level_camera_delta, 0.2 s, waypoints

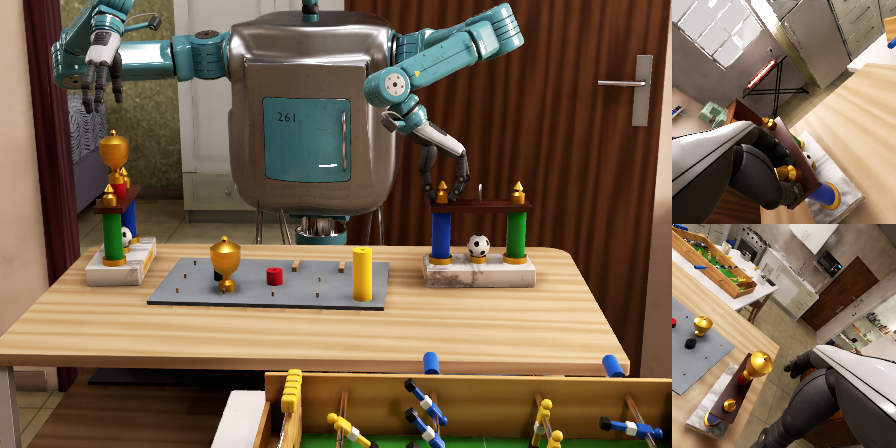R -451 300 1930, 0 100 0, -18 0 -98, 96, tips 15 -12 123, 21 106 124, 4 106 125. L 195 449 1768, 0 100 0, -100 0 -2, 19, tips 15 -27 125, 24 -61 125, 7 -61 126. Base. Camera 617, 0 27 96, 100 1 0

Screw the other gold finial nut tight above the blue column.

R500500500 L499501500500560501482t501479494i499507497m499507496 B500501500
